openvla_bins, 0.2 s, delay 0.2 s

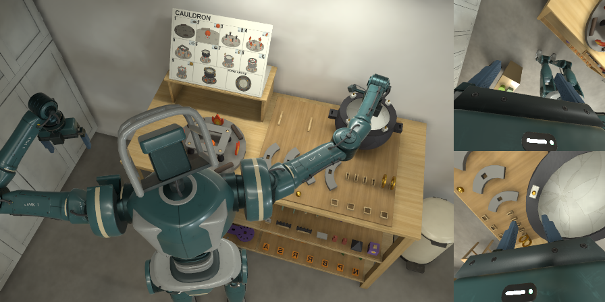R 521 -104 1551, -2 62 79, 52 -66 54, 50. L -514 -14 1307, 4 55 84, 99 -11 3, 110. Base. Camera 1469, -4 -55 -84

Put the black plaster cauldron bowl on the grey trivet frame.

129 137 141 128 130 129 115 128 128 128 128 128 128 255 128 128 128
